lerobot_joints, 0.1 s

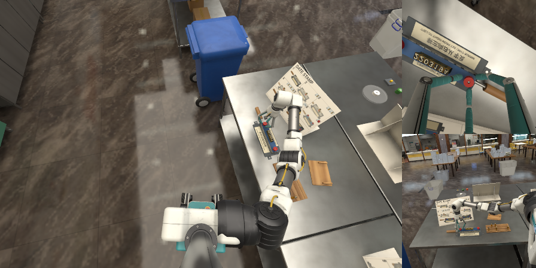R joints 49 34 -20 48 -143 94 157, 647 -426 899, 0 0 -100, 97 24 0, 37, tips 0 -25 199, 22 12 199, -21 12 199. Torso joints 493. Base. Camera 39 -8 1996, 42 2 -91, 4 -100 -1
{"j1.pos": 49.1, "j2.pos": 34.0, "j3.pos": -19.5, "j4.pos": 48.1, "j5.pos": -143.3, "j6.pos": 94.4, "j7.pos": 156.7, "grip.pos": 21, "thumb_x.pos": 0.0, "thumb_y.pos": -25.1, "thumb_z.pos": 199.0, "index_x.pos": 21.6, "index_y.pos": 12.4, "index_z.pos": 199.1, "middle_x.pos": -21.0, "middle_y.pos": 12.4, "middle_z.pos": 199.1, "t1.pos": 493.4, "forward.pos": 0.0, "left.pos": 0.0, "turn_left.pos": 0.0}

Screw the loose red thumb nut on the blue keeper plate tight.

{"j1.pos": 50.3, "j2.pos": 35.3, "j3.pos": -23.9, "j4.pos": 47.5, "j5.pos": -139.6, "j6.pos": 93.3, "j7.pos": 128.4, "grip.pos": 21, "thumb_x.pos": 0.0, "thumb_y.pos": -24.9, "thumb_z.pos": 198.9, "index_x.pos": 21.8, "index_y.pos": 12.4, "index_z.pos": 199.0, "middle_x.pos": -20.7, "middle_y.pos": 12.4, "middle_z.pos": 199.2, "t1.pos": 493.4, "forward.pos": 0.1, "left.pos": 0.0, "turn_left.pos": 0.0}
